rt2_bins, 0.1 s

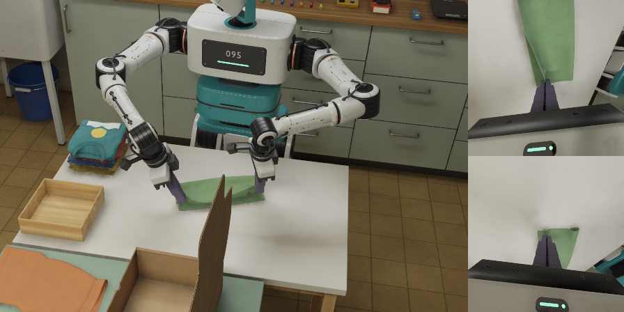R 521 -52 36, -24 30 -92, -94 -32 14, 2. L 413 157 35, -26 -4 -96, -86 -45 25, 2. Base. Camera 1808 392 1184, -79 -18 -59, -25 97 3

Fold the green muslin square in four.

0 126 127 133 130 127 130 255 126 127 133 130 127 128 252 128 128 128
